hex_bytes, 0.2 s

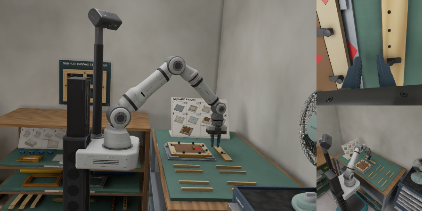R 363 496 1706, 0 100 0, 100 0 7, 23. Base. Camera 567, 1 16 99, 100 -5 0

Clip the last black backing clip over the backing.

75E941819800800800C9F800800800
